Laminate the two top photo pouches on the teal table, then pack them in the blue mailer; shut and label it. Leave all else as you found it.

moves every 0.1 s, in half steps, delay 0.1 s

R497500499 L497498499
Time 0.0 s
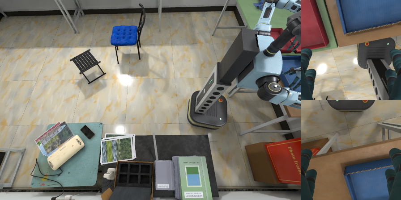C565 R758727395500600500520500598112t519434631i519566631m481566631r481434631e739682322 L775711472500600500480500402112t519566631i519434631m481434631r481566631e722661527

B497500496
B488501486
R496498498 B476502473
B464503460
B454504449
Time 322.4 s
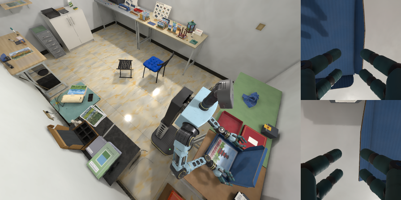C559 R668754219574498433567500574025t518480631i519521631m481520631r481480631e558726239 L726755288581500442558496581025t518520631i519479631m481479631r481521631e638743383

R538450540487464488500t500505500i500495500m500496500r500505500 L525478516530518477500t500496500i500504500m500504500r500496500
R539448545486458490500t500505500i500495500m500496500r500505500 L528476517534518475500t500496500i500504500m500504500r500496500e530494525
R537448551484456491500t500505500i500495500m500496500r500505500 L530474517535518473500t500496500i500504500m500504500r500496500e558486544
R534450554483456493500t500505500i500495500m500496500r500505500 L531472515535520473500t500496500i500504500m500504500r500496500e588474563
R531454559481456494500t500505500i500495500m500496500r500505500 L531474515536520475500t500496500i500504500m500504500r500496500e608460573
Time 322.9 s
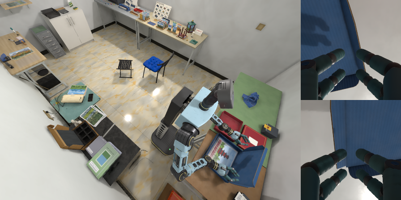C559 R676743228588487455546503589009t518488631i519514631m481514631r481487631e558722235 L731750290574501432565469570013t518514631i519484631m481485631r481515631e647741390

R526458560480456496500t500505500i500495500m500496500r500505500 L530476517536520475500t500496500i500504500m500504500r500496500e614448573
R520464560480456498500t500505500i500495500m500496500r500505500 L530476517537520473500t500496500i500504500m500504500r500496500
R516468561479456502500t500504500i500495500m500496500r500505500 L528476517537520473500t500496500i500504500m500504500r500496500
R510476559476458505500i500495500m500496500 L528474517537520473500t500496500i500504500m500504500r500496500
R506482558475460507500m500496500 L530474517536520475500t500496500i500504500m500504500r500496500
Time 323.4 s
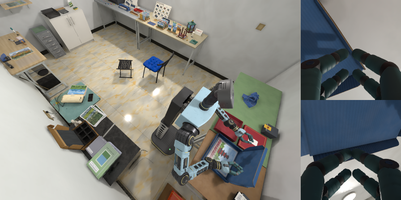C559 R681736241597482486517516597000t518494632i519508631m481509631r481494631e559717230 L738745293564507423564441548001t518508631i519490631m481490631r481509631e669728403

R503490555472460511500i500498499m500499500 L530474517536520475500i500504500m500504500r500496500
R500496550471462512500t500505498i500493497m500495498r500506497 L531474515537520473500t500499500i500501500m500501500r500499500
R495504544468466516500i500494497 L531474515537520473500t500493497i500510496m500510496r500490496
R491510539468468518500 L531474515537520473500t500496499i500506498m500505498r500495498
R489514532465472519500i500494497 L528474517537520473500t500495498i500508497m500507497r500493497
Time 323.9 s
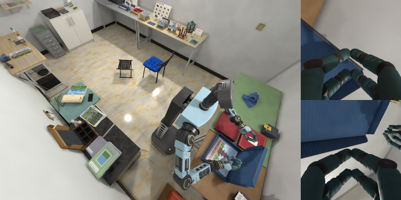C559 R682735252598490514490535593000t518495632i519507632m481508631r481495631e559710226 L744741296555517418556420521000t518505631i519493631m481494631r481506631e685710409

R487518523465476521500 L527476514536520475500t500497499i500505498m500504498r500496498
R485524514462480522500e504458478 L524480509536518475500m500505498
R486526506462484524500 L522484504536518475500m500504498
R485528496462486524500t500504498 L519490499537520473500
R483528487460490524500t500503498 L516494494537520473500
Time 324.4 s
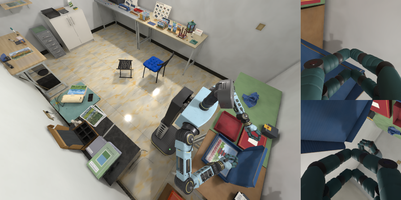C559 R680740256595511529470555578000t518495632i519507631m481508631r481495631e559703222 L749737297548529417541409492000t518505631i519493631m481493631r481506631e694694409

R484528477460494524500i500495498m500496498 L513496491536520475500
R484526468458498521500 L511496491534518477500t500498498
R483522458458502521500 L510496495528514481500r500496498
R484518449459506519500 L506498495521510485500i500504497
R483514439457512519500r500504498 L502498499i500504498
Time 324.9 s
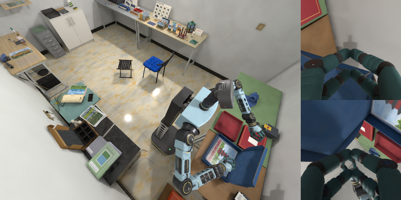C559 R677746250591534525458569559000t518495631i519507631m481508631r481495631e554706224 L752737295543540419523409467000t518506630i519493631m481493631r481506631e699684404

R485510431458516517500m500496498
R485502425456518514500
R486494421457520510500t500502498
R484486418458522509500 Lm500503498r500497498
R485478416458526507500i500496497e488518513
